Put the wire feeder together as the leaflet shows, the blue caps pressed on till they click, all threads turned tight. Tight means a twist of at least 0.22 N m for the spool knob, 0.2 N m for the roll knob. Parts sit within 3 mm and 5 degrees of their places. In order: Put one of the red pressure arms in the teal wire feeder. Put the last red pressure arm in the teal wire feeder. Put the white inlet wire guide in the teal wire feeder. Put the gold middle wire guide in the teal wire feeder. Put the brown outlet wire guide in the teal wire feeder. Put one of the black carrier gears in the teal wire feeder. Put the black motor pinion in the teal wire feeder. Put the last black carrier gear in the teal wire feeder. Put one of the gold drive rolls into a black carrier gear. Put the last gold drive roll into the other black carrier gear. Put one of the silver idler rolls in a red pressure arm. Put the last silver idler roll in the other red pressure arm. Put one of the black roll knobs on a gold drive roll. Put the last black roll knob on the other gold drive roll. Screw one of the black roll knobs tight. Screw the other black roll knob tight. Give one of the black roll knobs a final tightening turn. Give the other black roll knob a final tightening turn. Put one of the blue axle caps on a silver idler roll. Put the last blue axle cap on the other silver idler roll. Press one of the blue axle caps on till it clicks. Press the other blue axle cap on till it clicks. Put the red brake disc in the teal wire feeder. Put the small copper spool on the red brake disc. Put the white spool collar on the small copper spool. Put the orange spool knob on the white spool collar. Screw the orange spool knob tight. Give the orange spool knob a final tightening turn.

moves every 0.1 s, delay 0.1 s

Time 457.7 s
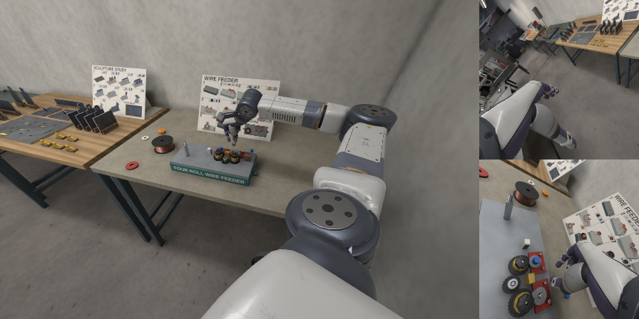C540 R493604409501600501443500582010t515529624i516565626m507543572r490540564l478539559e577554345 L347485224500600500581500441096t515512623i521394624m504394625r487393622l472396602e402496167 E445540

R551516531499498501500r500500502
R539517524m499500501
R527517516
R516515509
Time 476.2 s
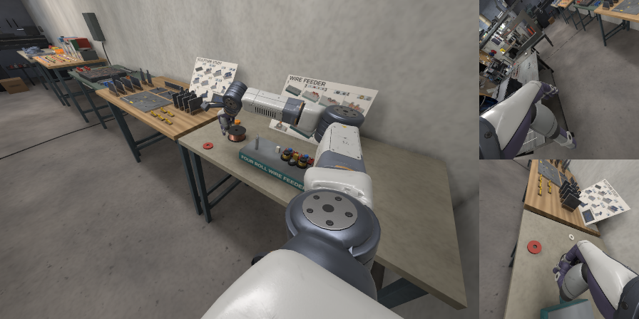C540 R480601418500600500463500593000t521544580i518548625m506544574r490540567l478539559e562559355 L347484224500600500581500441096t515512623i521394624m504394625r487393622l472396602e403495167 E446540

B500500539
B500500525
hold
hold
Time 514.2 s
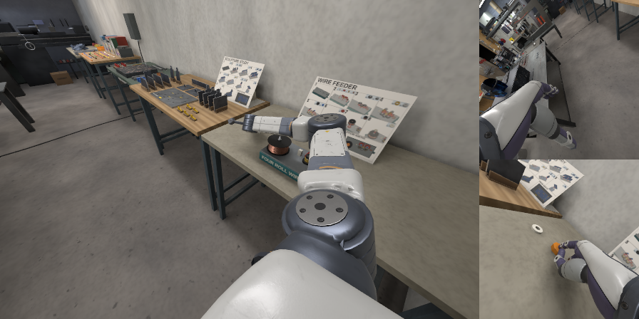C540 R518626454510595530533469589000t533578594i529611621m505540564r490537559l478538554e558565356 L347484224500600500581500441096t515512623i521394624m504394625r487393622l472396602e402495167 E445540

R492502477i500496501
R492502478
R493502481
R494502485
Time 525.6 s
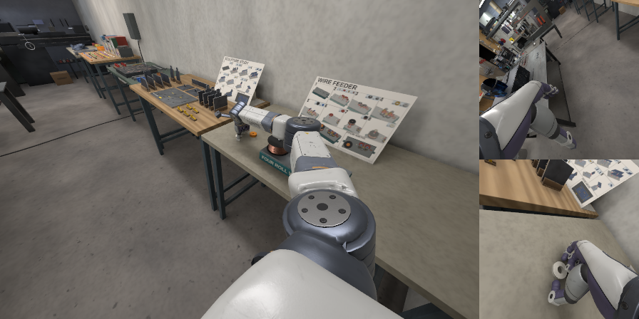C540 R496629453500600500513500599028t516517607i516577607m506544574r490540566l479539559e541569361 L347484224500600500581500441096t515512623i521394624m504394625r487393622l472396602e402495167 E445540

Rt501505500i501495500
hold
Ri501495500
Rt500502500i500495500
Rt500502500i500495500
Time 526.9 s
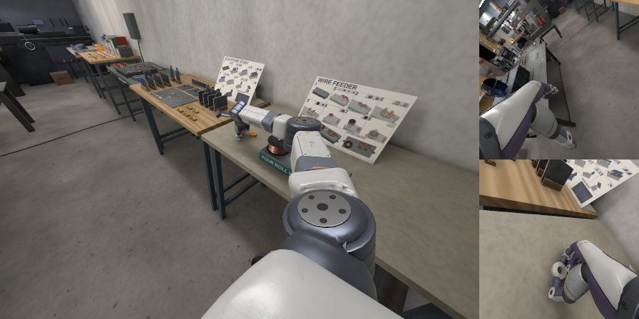C540 R496626452500600500514500599018t517523607i517569608m506544569r490540561l479540556e543568361 L347484224500600500581500441096t515512623i521394624m504394625r487393622l472396602e403495167 E446540

R516452482500504500500m500500497r500500497l500500498
R528449470500506500500
R536452461500507500500m500500497r500501497l500501498
R541459454499508500500
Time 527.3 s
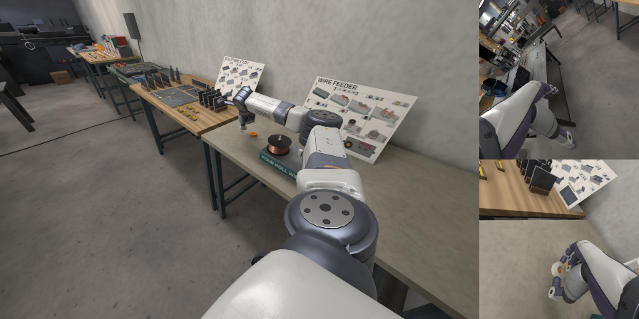C540 R505607442500600501521499598018t517523607i517569608m506544566r490540558l479540553e558561357 L347484224500600500581500441096t515512623i521394624m504394625r487393622l472396602e403495167 E446540

R544466451499508500500
R546472448499508500500t500506498m500501498r499501499l500501499
R548477447499508500500e552482462
R546483448499507500500
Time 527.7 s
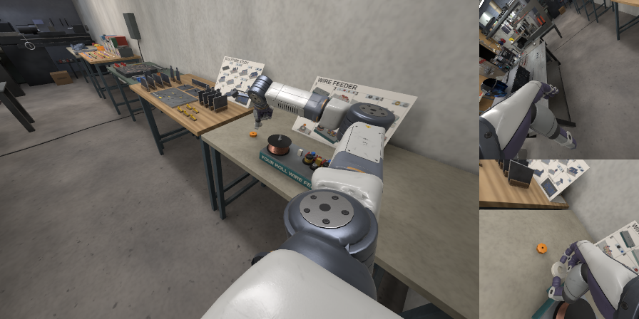C540 R523596423500600501531499595018t517523607i517569608m506545563r490542557l478541552e578553344 L347484224500600500581500441096t515512623i521394624m504394625r487393622l472396602e402495167 E445540

R543490452499506500500r500502499l500501499
R535497460498504500500
R526502471498503500500
R516505482
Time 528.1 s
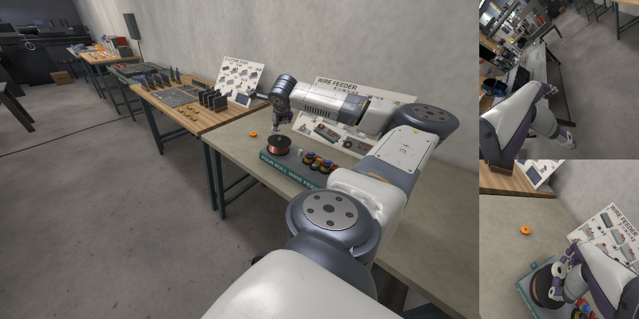C540 R536593408500600501537500593019t517523607i517569608m506545563r490543556l478542551e589549332 L347484224500600500581500441096t515512623i521394624m504394625r487393622l472396602e402495167 E445540

R508507491
R504506496
R501504499
hold
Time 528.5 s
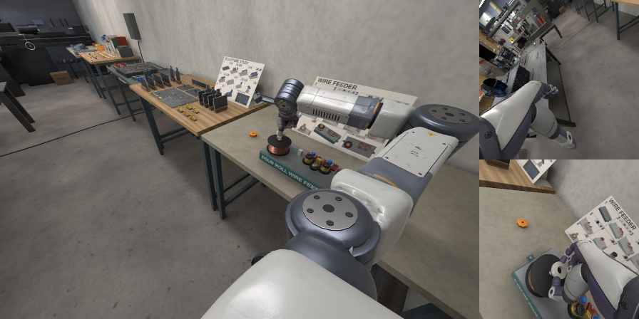C540 R539595404500600500538500593019t517523607i517569608m506545563r490543556l478542551e593548326 L347484224500600500581500441096t515512623i521394624m504394625r487393622l472396602e402495167 E445540

hold
R500500500
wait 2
R500501500501500499500
R500502500502500498500
R499504500502500498500
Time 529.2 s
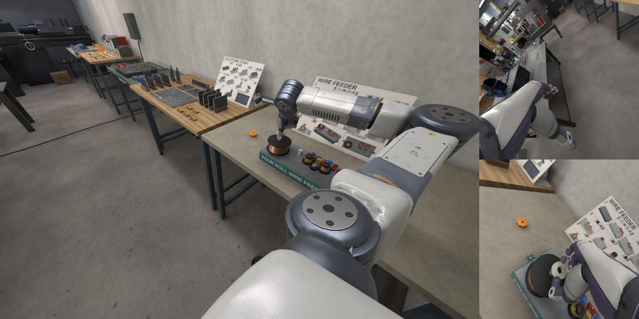C540 R539595404501600500538499593019t517523607i517569608m506545563r490543556l478542551e593548327 L347484224500600500581500441096t515512623i521394624m504394625r487393622l472396602e402495167 E445540

R499506500
R500507500
R500506501
R501506500
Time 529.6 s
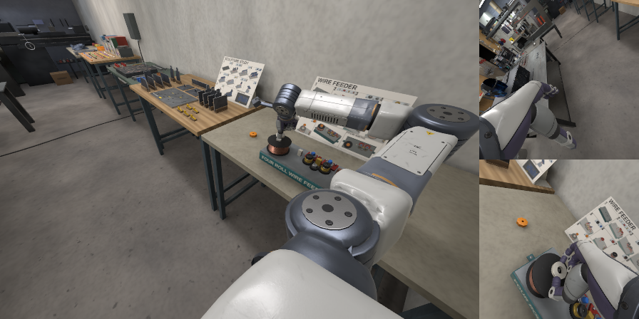C540 R539598404502600502538498593019t517523607i517569608m506545563r490543556l478542551e593547327 L347484224500600500581500441096t515512623i521394624m504394625r487393622l472396602e402495167 E445540

R500506500
R500506500t499506498i501491496
R500506500
R500506500
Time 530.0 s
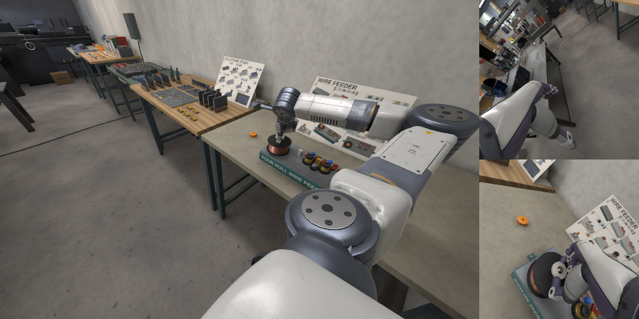C540 R539600404502600502538498593019t517523607i517569608m506545563r490543556l478542551e593547327 L347484224500600500581500441096t515512623i521394624m504394625r487393622l472396602e402495167 E445540

R500506500
R500506500
R500506500
R500505500
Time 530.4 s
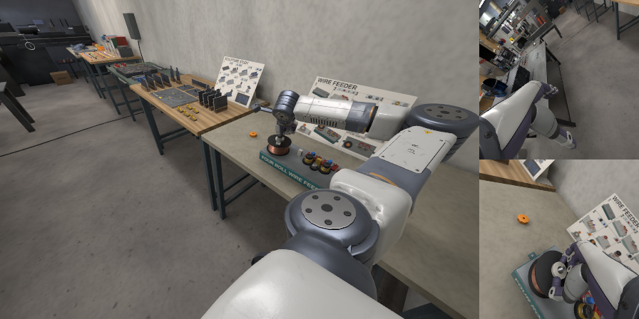C540 R539603404502600502538498593019t517523607i517569608m506545563r490543556l478542551e593547327 L347484224500600500581500441096t515512623i521394624m504394625r487393622l472396602e402495167 E445540

hold
hold
Rt500504499i501493497
Rt500501499i501498499
Rt500499500i500501500
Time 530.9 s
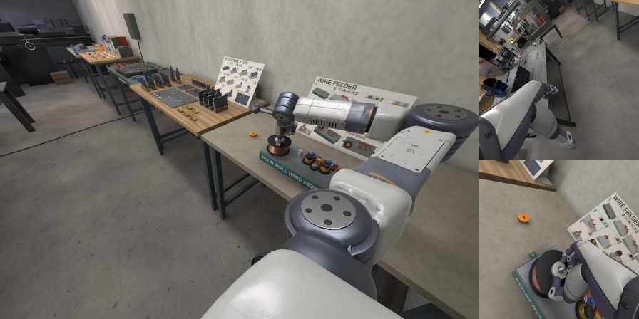C540 R539603404502600502538498593019t517523607i517569608m506545563r490543556l478542551e593547327 L347484224500600500581500441096t515512623i521394624m504394625r487393622l472396602e402495167 E445540

Rt499496500i499503500
Rt499494500i499505500
Rt498494501i499507500m500499505r500498504l501498503
Rt498495500m500499506r500499503l501497504
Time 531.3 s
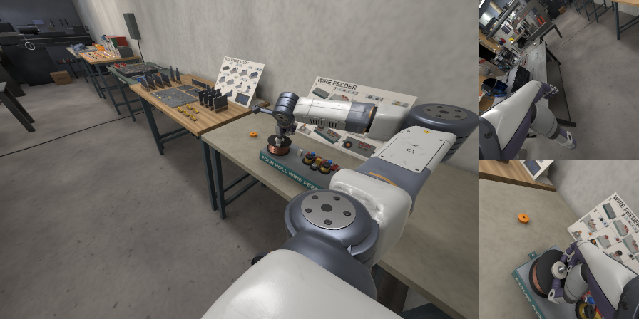C540 R539603404502600502538498593025t516519606i516573608m506545563r490543556l478542551e593547327 L347484224500600500581500441096t515512623i521394624m504394625r487393622l472396602e402495167 E445540

Rt500496500i499504500m500500506r500498507l500499503
R500500501i500500499m500500506r500499504l500499502
R497495505500499499500i500499500m500499505r500500504l500500502
R493489513500498500500r500500502
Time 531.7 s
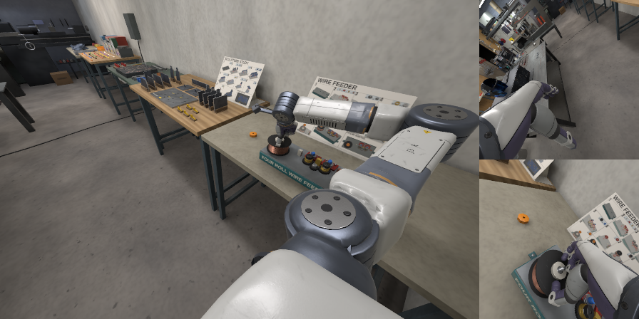C540 R539603405502600501538498593030t515515607i516577607m506544572r490541563l478540555e593547328 L347484224500600500581500441096t515512623i521394624m504394625r487393622l472396602e402495167 E446540

R486489528500495500500t501501499i500499500m500500502r500500502l500500502
R480494543500493501500t501502499r500500502
R474501555500489501500r500500502l500500502
R472506560500487501500t500501500r500499501
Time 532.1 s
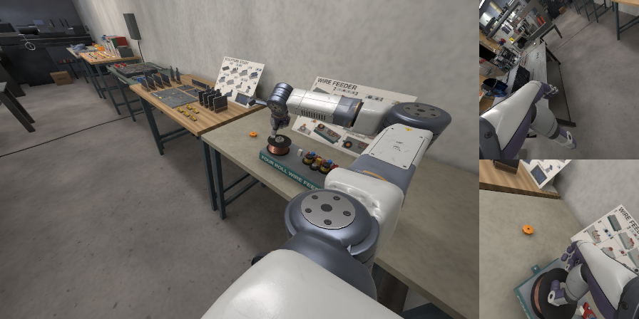C540 R532600419501600501529499596028t516517606i516576607m506544574r490541565l478540558e585551337 L347484224500600500581500441096t515512623i521394624m504394625r487393622l472396602e402495167 E445540

R471510562500486500500l501500501
R471513561500487500500l501500501
R473516557500488501500
R476519550500490501500l500499501
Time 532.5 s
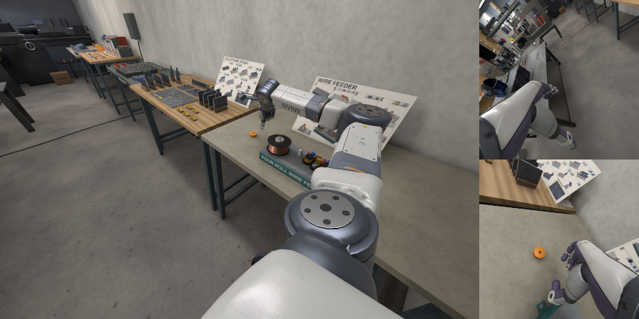C540 R522604440501600500513500599027t516518607i516576607m506544574r490540566l479540559e573556348 L347484224500600500581500441096t515512623i521394624m504394625r487393622l472396602e402495167 E445540

R483519538501493501500
R488516525501495500500
R494513514
R497510507
